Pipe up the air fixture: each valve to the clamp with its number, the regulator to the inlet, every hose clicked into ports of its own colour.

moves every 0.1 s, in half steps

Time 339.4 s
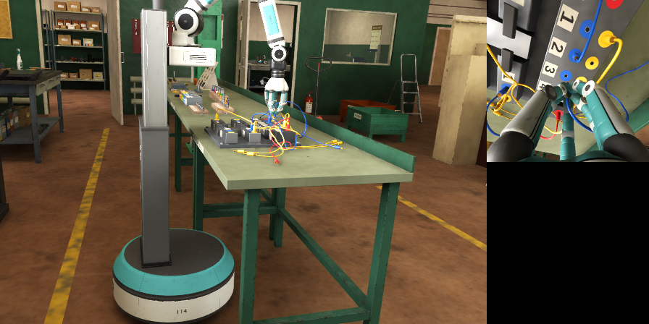C515 R540568721499600500596501473007t500488650i513496647m506509647r494509648l488496647e502411724

R479524510500500498500
R494520501
R500514496
R503510494
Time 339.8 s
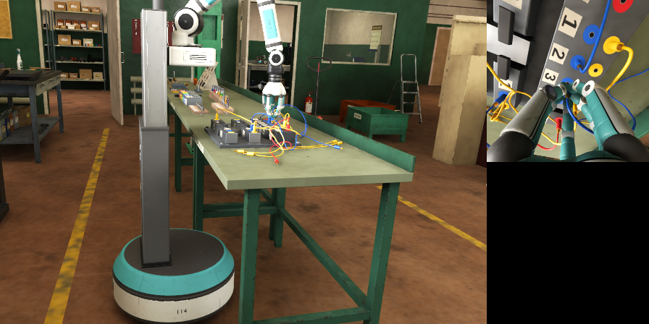C515 R539573721500600500596500473007t500488650i513496647m506509647r494509648l488496647e504414724

R503508494
R501508494
R500506496
R500504498
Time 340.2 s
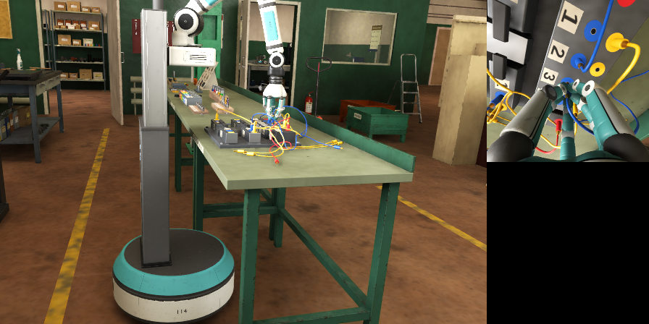C515 R540574720500600500596500473007t500488650i513496647m506509647r494509648l488496647e506416723

R498502500
hold
R496504500
R496506500
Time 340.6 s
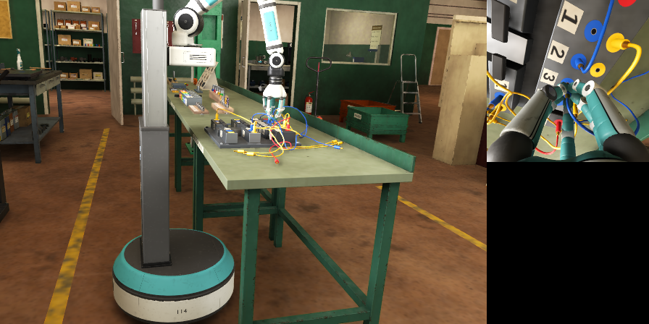C515 R540575720500600500596500473007t500488650i513496647m506509647r494509648l488496647e506416724

R496508500
R496510500
R498510500
hold
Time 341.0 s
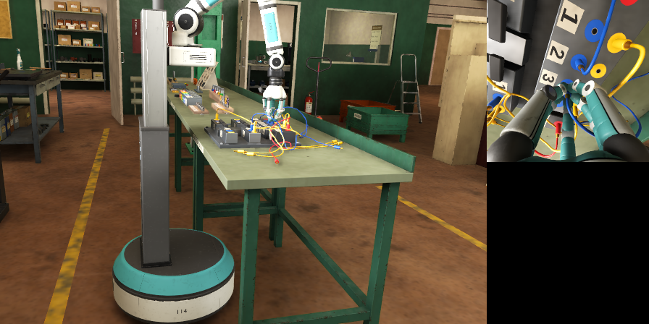C515 R540576720500600500596500473007t500488650i512496647m506509647r494509648l488496647e507417723

hold
R496502500t500504496i496502500m500498500r500498499l504502500
Rt500500495i499501499m502501499r498501498l501501499
R496500498t500497494i502500499m504504499r496504498l498500499
R496498498t500495494i505498498m506506498r494506498l495499498
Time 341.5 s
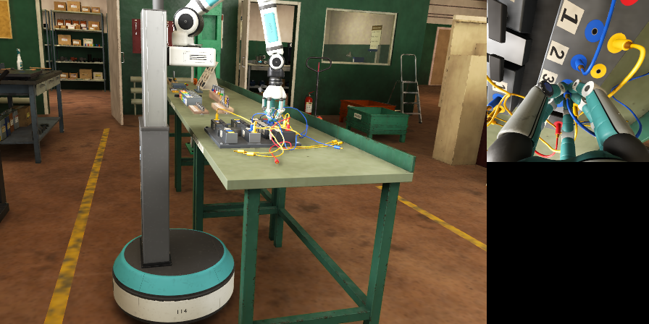C515 R540576720500600500596500473011t500486647i513496647m507511647r493511647l487496647e507417723

R496490500t500494495i505498498m506506498r494506498l494498498
R496482500t500496501i504498500m503504500r497504501l496499500
R498480500t500499503i502499501m500501501r500501501
R500480498
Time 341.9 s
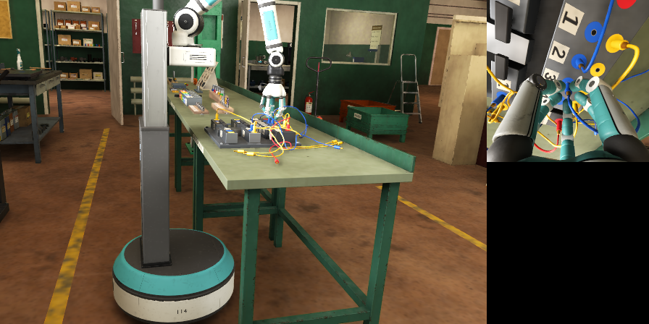C515 R540573720500600500596500473024t500481645i518494646m512516646r488516646l482495646e505415724

hold
R498496500
R498498500
hold
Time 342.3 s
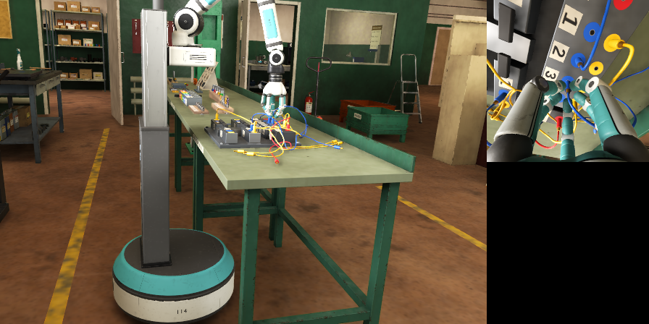C515 R540572720500600500596500473021t500481646i518494647m511515647r489515646l482495646e504414724

Rt500509501i494502500m496495500r504495500l506502500
hold
Rt500509500i494502500m496495500r504495500l506502500
Ri494502499m496495499r504495499l506502499
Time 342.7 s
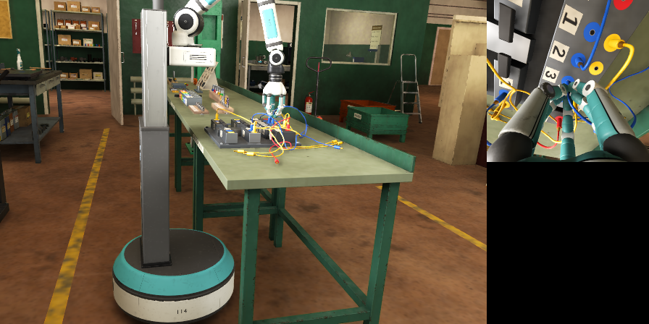C515 R540572720500600500596500473008t500490647i513496647m508511647r492511647l487496647e504414724

Ri494502499m497495499r504495499l506501499
Rr503496499l505501499
Ri496501499m498497499r502497499l504501499
Rr502497499
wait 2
R498506500
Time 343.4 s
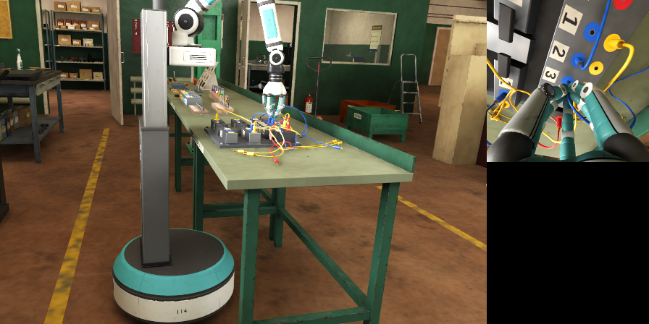C515 R540572720500600500596500473005t500490648i511496648m506509648r494509648l489496648e504414724

R498514500
R498518500
R498522498m498497499r501497499
R496528498t500504498m498495498r501495498
